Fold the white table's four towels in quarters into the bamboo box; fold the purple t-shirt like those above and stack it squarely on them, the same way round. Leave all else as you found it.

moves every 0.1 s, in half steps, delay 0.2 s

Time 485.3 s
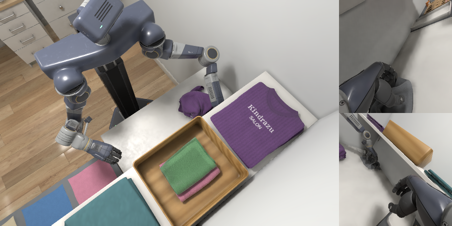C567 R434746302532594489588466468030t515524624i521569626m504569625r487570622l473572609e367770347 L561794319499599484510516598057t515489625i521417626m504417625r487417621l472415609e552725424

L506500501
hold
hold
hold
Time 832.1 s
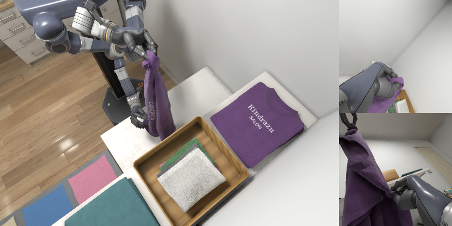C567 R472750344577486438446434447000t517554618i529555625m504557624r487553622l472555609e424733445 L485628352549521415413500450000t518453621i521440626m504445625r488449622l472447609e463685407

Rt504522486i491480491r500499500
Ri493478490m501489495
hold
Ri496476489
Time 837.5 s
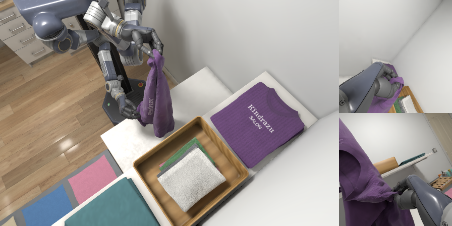C567 R461746355590519460472454416000t513555618i523558626m503559626r487551622l472553609e407731469 L488635358541525412409499458000t518453621i521440626m504445625r488449622l472447609e456697408

R497500503502498500500e536474495 L499500504
R495496505504498501500 L499500504e489504502
R492494508509496504500 L499502506502502500500e485506502
R490494514515492506500 L498502508e487510503
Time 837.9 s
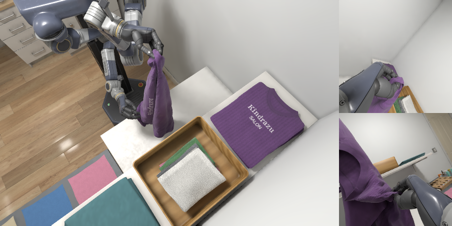C567 R461746355590520461473455415000t513555618i523558626m503559626r487551622l472553609e414725469 L489635359541525412410499457000t518453621i521440626m504445625r488449622l472447609e455698408

R487490518519490505500 L500504508502502499500e487510503
R485486519521490505500e488494514 L502506509e489508503
R485484519523490508500e506482510 L507506512502502500500e489508503
R485486519525488508500e511484505 L509506513504504501500e489506503
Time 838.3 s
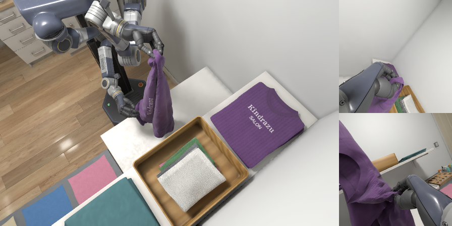C567 R459745358591528469480464409000t514555618i523558626m503559626r487551622l472553609e409725472 L489636360539527412409500459000t518453621i521440626m504445625r488449622l472447609e452699409

R485486521525486508500e512488501 L509508515504504501500e495506503
R480486522523484508500e512496495 L510506517504506501500
R476484523520484509500e507508489 L514506518504508501500
R474482520518482509500e502522482 L516506520504508501500
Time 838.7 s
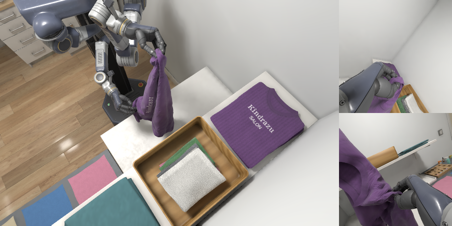C567 R455742363591538484491480402000t514555618i523558626m503559626r487551622l472553609e411722473 L491638362537530412408501462000t518453621i521440626m504445624r488449622l472447609e451701409

R477482517518482509500e499534469 L518506521503510503500
R479482509520482509500e503544453 L520504519503510503500e498500500
R480484499510480509500e505554439 L519504517506508499500e489500502
R482484489498478510500e495562429 L517504514507508498500e492498500
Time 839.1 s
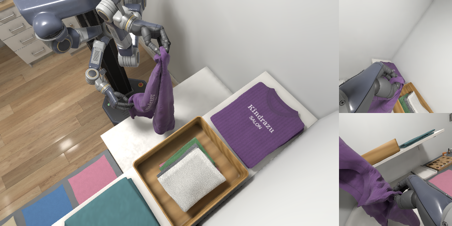C567 R450739367589545502505495400000t514555618i523558626m503559626r487551622l472553609e411729467 L495640366530533410405500469000t518453621i521440626m504445624r488449622l472447609e452701409

R480482483489478510500e481570419 L515502514507510498500e500498500
R475482477487478511500e459578408 L513502514507510498500
R473484475487478509500e434580401 L514502512507508498500
R474484473488480507500e403574400 L512500511505506497500
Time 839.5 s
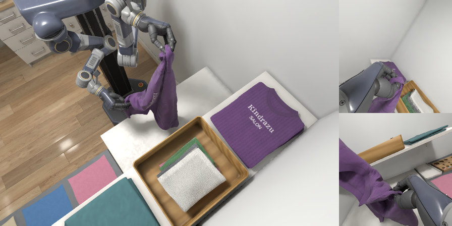C567 R446735364584553515521494402000t514555618i523558626m503559626r487551622l472553609e407744449 L498641369523537410403503476000t518453621i521440626m504445624r488449622l472447609e452701409

R475490477490484508500e364564407 L510500511503506497500
R477500486494490507500e331544424 L506500508502506499500
R483500492497492503500e317518430 L504500507502504499500
R491492494496492501500e320490421 L502498509502502499500
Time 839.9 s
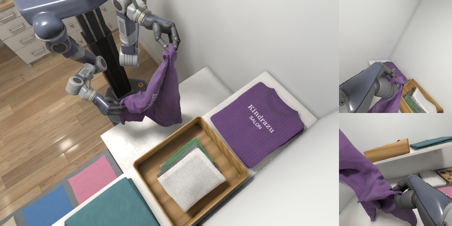C567 R441733359578559521534488407000t514555618i523558626m503560626r487551622l472553609e389756433 L501642370520540411402505481000t518453621i521440626m504445624r488449622l472447609e453700409

R495490495498494501500e358474426 L504500507
R493492494498494501500e422476450 L507500506502502500500
R494492492496494501500 L507500506
R494492492495494503500 L508500508500504498500
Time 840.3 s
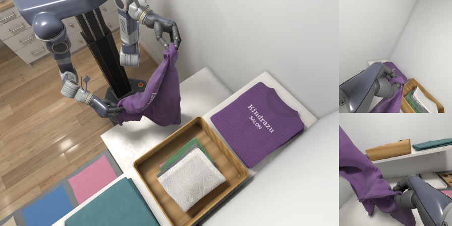C567 R438733357575562524539488409000t514555618i523558626m503560626r487551622l472553609e352755416 L501642371518542411402507483000t518454621i521440626m504445624r488449622l472447609e454700409

R489488487492488506500 L512500511502506499500
R481482477490482508500 L515500514507508498500
R483476475487480509500 L519498517507510498500
R491472479487482509500 L522498518507510498500
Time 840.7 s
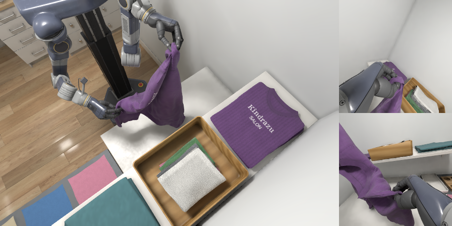C567 R436731354572565527546485412000t514555618i523558626m503560626r487551622l472553609e344751408 L503643372516543411401507486000t518454621i521440626m504445624r488449622l472447609e455699408

R499462479488488507500 L528498521505512495500
R503450478488492507500 L532498522505516495500
R506440477488494507500 L536496523505518495500
R509432473488494507500 L537496524505516495500
